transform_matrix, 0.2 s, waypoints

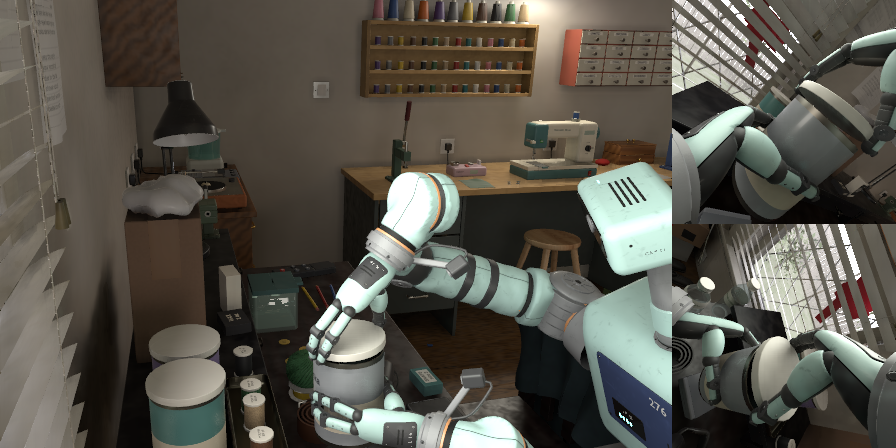R 595 -48 167, 10 -22 -97, 88 48 -2, 81, tips 13 -12 102, 18 92 102, 4 92 105. L 594 -44 99, 22 -98 0, -98 -22 -1, 81, tips 14 12 103, 16 -88 104, 3 -86 106. Camera 789 618 539, -24 -92 -29, -97 25 2
right matrix: -0.467 0.878 0.099 0.595 0.850 0.478 -0.221 -0.048 -0.242 -0.019 -0.970 0.167; gripper: 0.081; thumb: 0.013 -0.012 0.102; index: 0.018 0.092 0.102; middle: 0.004 0.092 0.105
left matrix: -0.011 -0.975 0.221 0.594 -0.003 -0.221 -0.975 -0.044 1.000 -0.011 0.000 0.099; gripper: 0.081; thumb: 0.014 0.012 0.103; index: 0.016 -0.088 0.104; middle: 0.003 -0.086 0.106

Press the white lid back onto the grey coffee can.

right matrix: -0.465 0.879 0.109 0.593 0.852 0.478 -0.215 -0.050 -0.241 -0.008 -0.971 0.165; gripper: 0.076; thumb: 0.011 0.000 0.104; index: 0.017 0.079 0.106; middle: 0.004 0.078 0.106
left matrix: -0.012 -0.975 0.221 0.593 -0.003 -0.221 -0.975 -0.044 1.000 -0.012 0.000 0.099; gripper: 0.071; thumb: 0.012 -0.015 0.106; index: 0.016 -0.062 0.109; middle: 0.004 -0.067 0.107
